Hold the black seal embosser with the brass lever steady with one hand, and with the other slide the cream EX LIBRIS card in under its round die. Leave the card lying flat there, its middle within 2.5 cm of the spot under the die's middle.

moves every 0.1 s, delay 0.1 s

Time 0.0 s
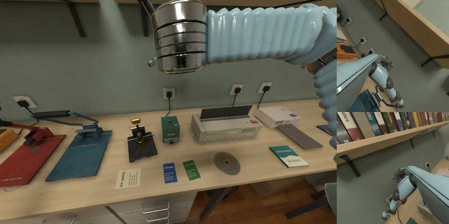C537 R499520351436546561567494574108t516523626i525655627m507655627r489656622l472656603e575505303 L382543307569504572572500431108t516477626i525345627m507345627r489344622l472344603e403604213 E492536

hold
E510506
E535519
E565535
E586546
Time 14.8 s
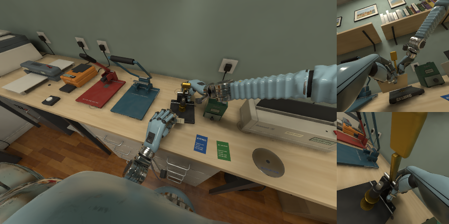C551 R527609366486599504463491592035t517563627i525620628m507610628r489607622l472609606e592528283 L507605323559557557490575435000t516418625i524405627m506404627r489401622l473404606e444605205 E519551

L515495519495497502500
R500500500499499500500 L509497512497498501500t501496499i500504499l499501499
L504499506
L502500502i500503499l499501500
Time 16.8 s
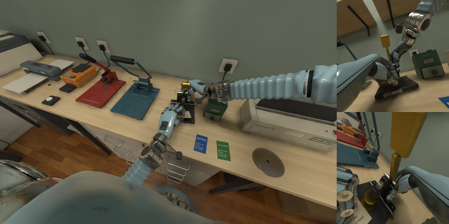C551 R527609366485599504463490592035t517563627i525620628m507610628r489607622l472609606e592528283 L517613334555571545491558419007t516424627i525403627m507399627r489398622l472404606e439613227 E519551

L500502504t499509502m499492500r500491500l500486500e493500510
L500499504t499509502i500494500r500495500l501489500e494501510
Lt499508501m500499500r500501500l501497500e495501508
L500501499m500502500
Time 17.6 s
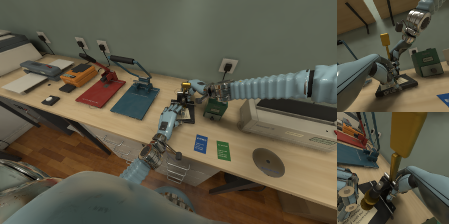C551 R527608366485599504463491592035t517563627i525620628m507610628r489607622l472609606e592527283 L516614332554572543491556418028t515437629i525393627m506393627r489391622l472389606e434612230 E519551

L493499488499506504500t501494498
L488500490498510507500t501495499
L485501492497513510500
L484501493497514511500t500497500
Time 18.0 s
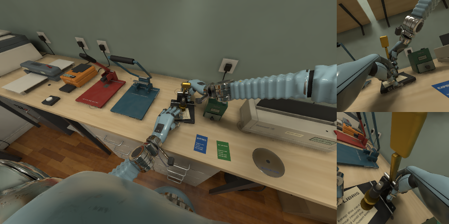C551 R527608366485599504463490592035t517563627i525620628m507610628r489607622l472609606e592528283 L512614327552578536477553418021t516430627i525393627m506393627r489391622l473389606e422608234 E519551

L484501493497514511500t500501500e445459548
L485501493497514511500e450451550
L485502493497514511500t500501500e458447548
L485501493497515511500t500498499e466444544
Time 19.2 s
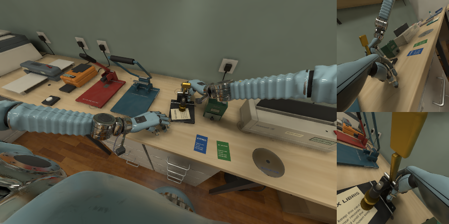C551 R527609366485599504463491592035t517563627i525620628m507610628r489607622l472609606e592528283 L490618315517599500414515452020t516429627i525393627m506393627r489391622l472389606e386542284 E519551

L490501496498508507500e508474511
L495501498499505504500e504486506
L499500499e501495502
L500500499
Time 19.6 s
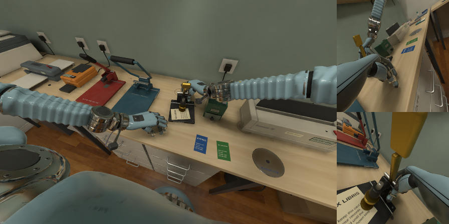C551 R527608366485599504463490592035t517563627i525620628m507610627r489607622l472609606e592528283 L486618314509600497408507461020t516429627i525393627m506393627r489391622l472389606e389530289 E519551

hold
Lt500499500i500500501
Lt509496500i501487503m500496502r500500501
Lt533487495i503457501m501470509r500488504l499496501
Lt550471477i503429484m500432501r498459507l494479501
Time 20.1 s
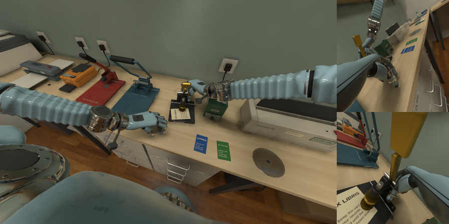C551 R527608366485599504463491592035t517563627i525620628m507610627r489607622l472609606e592528283 L486618313509600496408507461021t519428627i525389629m506392628r489391622l472389606e389530289 E519551

Lt543456456i502426460m499410473r495427489l488455491
Lt512450445i501452462m498432464r493428470l486449476
Lt490462459m498467471r494455467l491466476
Lt483479479i500494491m499487483r497484482l496484483
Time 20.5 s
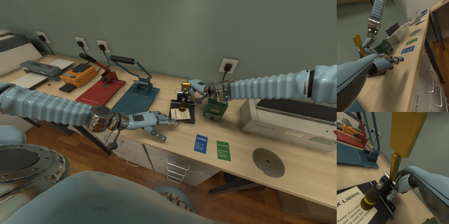C551 R527608366485599504463491592035t517563627i525620628m507610627r489607622l472609606e592528283 L486618314509600497408507461065t575381582i529302596m506296610r484316614l460343597e389530289 E519551

Lm499493489r499491486l498493490
Lt495497498m500496494
L504503499501496500500l499498497
L509507498502492499500t500500499e502514506
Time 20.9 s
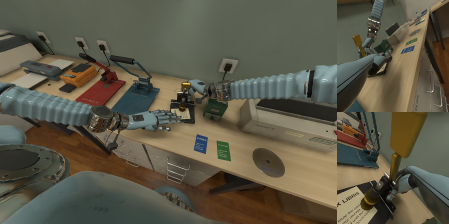C551 R527608366485599504463491592035t517563627i525620628m507610627r489607622l472609606e592528283 L486618313509600497408507461055t559360561i529296587m504282592r481295589l456325578e389530289 E519551

L515510497502488497500e507523512
L521512497503484496500t499500500e510536515
L523514497504482496500e513548514
L522515496505482496500e517556510
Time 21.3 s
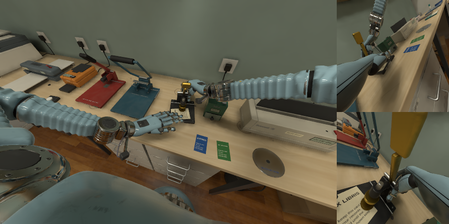C551 R527608366485599504463490592035t517563627i525620628m507610627r489607622l472609606e592528283 L493622313513599502417512445055t558360560i529296587m505282592r481294588l455324577e392541293 E519551

L522515496505483496500
L521515496504484496500
L515514497503488498500
L509513498502493499500
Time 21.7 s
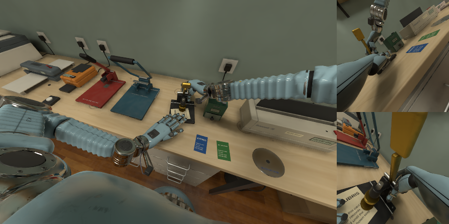C551 R527609366485599504463490592035t517563627i525620628m507610627r489607622l472609606e592528283 L502628312518598512436521426055t557360561i529296587m505282592r481294588l455324577e400565296 E519551

L504511499
L501510500
L499507503500501500500
L499504506499502500500r500501502
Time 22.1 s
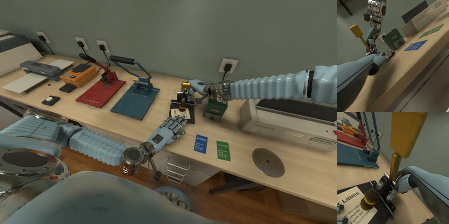C551 R527609366485599504463491592035t517563627i525620628m507610627r489607622l472609606e592528283 L505633312518597515441523423055t557360561i529296587m505282591r481294587l455324577e404574295 E519551

L498502511499504501500
L497501515499506501500r499501503
L497501516499506500500
L497501516499506500500m499502502
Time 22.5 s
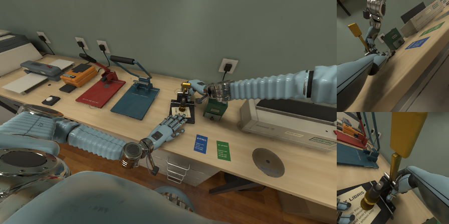C551 R527609366485599504463490592035t517563627i525620628m507610627r489607622l472609606e592528283 L504634316519597514436523427055t557360561i529296587m505281590r481293586l455324577e402569296 E519551

L497501515499506501500
L497501515499505501500
L498500512498503500500r500501502
L499499507498502500500m499502503
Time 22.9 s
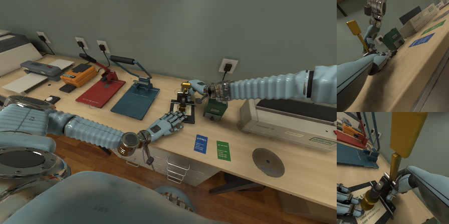C551 R527609366485599504463490592035t517563627i525620628m507610627r489607622l472609606e592528283 L503634323520597513430524433055t557360561i529296587m505282590r480293587l455324577e401563298 E519551

L499496504m499502504r499501501
L500493502m500502504r499502502
L501493501r500501501
L501494501m500499499r501499499
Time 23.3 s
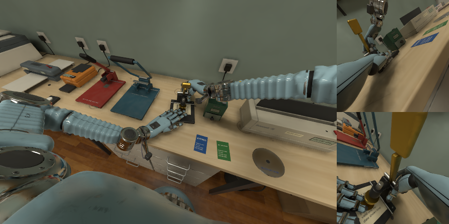C551 R527609366485599504463491592035t517563627i525620628m507610627r489607622l472609606e592528283 L503632325521597511429523434054t557360561i529296587m504284594r480295589l455324577e400560299 E519551

Lm500498497
hold
hold
Rt499505499i500496500m500496499 L498499494
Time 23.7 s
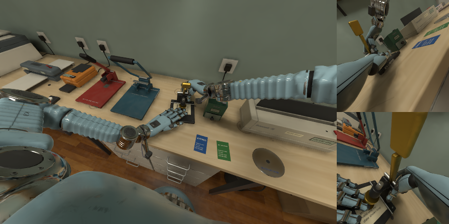C551 R527609366485599504463491592035t517563627i525620628m507610627r489607622l472609606e592528283 L503631325520597511429523434054t557360561i529296587m504282592r480294588l455324577e400559299 E519551

Rt500501500i500499500m500499500 L495497489
Rt500498500i500502500m500502500r500502500l500502500 L492495483
Rt500496501i500504500m500504500r500505500l500505500 L488494478501501499500
Rt499491501i500509500m500514500r500514500l500514500 L479492476503502496500
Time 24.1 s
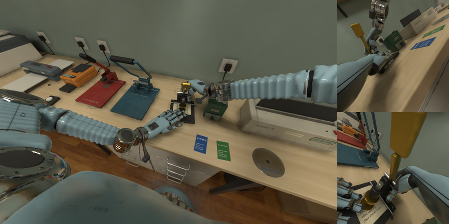C551 R527609366485599504463491592038t517562627i525621628m507611628r489608622l472610606e592528283 L501630321520597511429523434054t557360561i529296587m504282592r481294588l455324577e398558297 E519551

R500499500t499487501i500511500m500517500r500519500l500517500 L472490476505504494500
R501496500500501501500t499491500i500504500m500512500r500515500 L467489476506505493500
R505493500501503502500t500496499i500498499m500504499l500508499 L466489476506505492500
R509487500502505504500t500500499 L472491480505504493500
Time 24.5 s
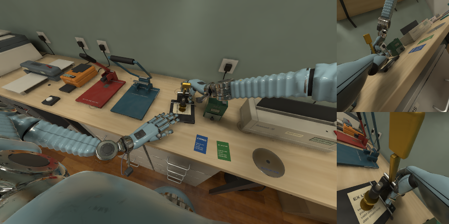C551 R527608366485599504463491592064t516550629i525632628m507628628r489627623l472628607e592527283 L490625310529594517428533439054t557360561i529296587m504282591r481294588l455324577e388551285 E519551

R512481501502508505500i500498500 L480494486504503495500
R513476500502510506500l500501500 L490497493
R513472498503511508500 L496500498
R512466495504511509500e517494483
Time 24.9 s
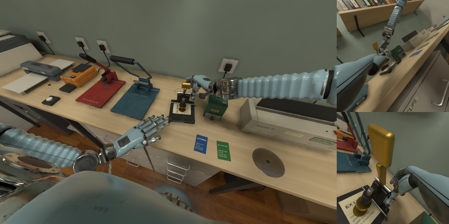C551 R532600367479597509475486596061t516550628i525628627m507628627r489629623l472632606e598527278 L481622304537590522428543445054t557360561i529296587m504282591r481294588l455324577e384544279 E519551

R511462492504512509500e515490483
R508460490503513509500
R507462489503512509500
R506469491503510508500
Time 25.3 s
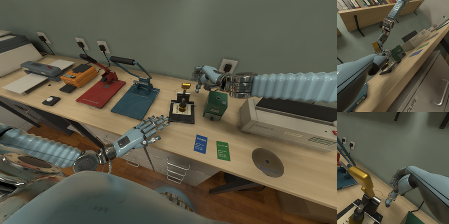C551 R536584364468593519496478597061t516550628i525628627m507628627r489629623l472632606e605524271 L480623304537590521428542445054t557360561i529296587m504282591r481294588l455324577e384545279 E519551

R504478493502507506500
R501489496
R500497499500501501500
hold
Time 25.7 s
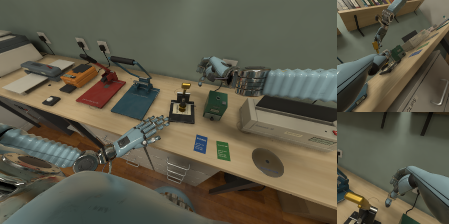C551 R537574362463589526509475596061t516550628i525628627m507628627r489629623l472632606e608523267 L480623304537591521428542445054t557360561i529296587m504282591r481294588l455324577e384545279 E519551

hold
hold
hold
hold
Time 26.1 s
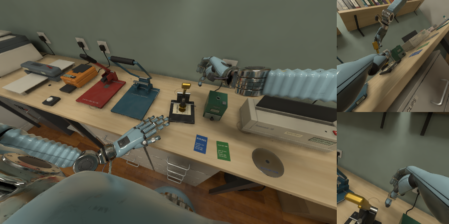C551 R537574362463589526509475596061t516550628i525628627m507628627r489629623l472632606e608523267 L480623304537591521428542445054t557360561i529296587m504282591r481294588l455324577e384545279 E519551

hold
hold
hold
hold
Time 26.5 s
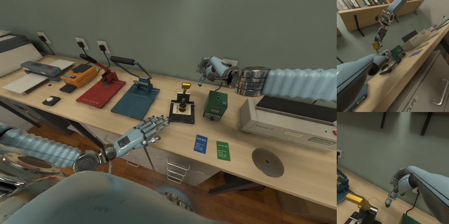C551 R537574362463589526509475596061t516550628i525628627m507628627r489629623l472632606e608523267 L480623304537591521428542445054t557360561i529296587m504282591r481294588l455324577e384545279 E519551

done
